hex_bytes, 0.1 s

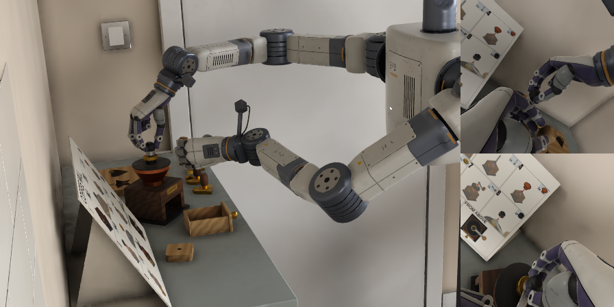R -237 558 1798, 0 100 0, -91 0 -41, 16, tips 14 32 125, 24 62 125, 5 63 126, -10 40 59, -21 40 53. L -146 566 1816, -45 18 88, 89 0 46, 12, tips 15 -33 125, 21 -60 126, 4 -60 125, -12 -61 122, -27 -63 109. Camera 747, -2 31 95, 100 6 0

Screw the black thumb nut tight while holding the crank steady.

80680580C805805A48FE5800800800800800800800800800800800800800800800800800800800800800E13800800800800800800800800800800800800800800800
